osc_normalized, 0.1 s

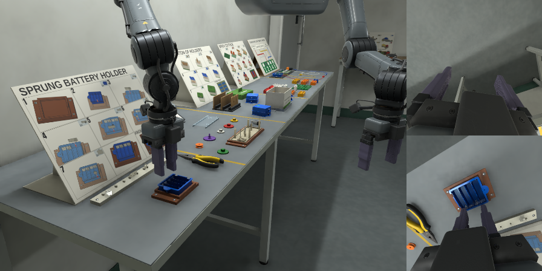R 334 -569 58, 0 0 -100, 41 -91 0, 29. L 494 -17 37, 0 0 -100, 0 -100 0, 94. Base. Camera 1026 -761 400, -86 37 -34, 40 92 -1

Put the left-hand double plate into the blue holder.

[-0.079, -0.054, 0.004, -0.001, 0.003, -0.313, 0.66, 0.000, 0.000, 0.000, 0.000, 0.000, 0.000, -1.00, 0.000, 0.000, 0.000]
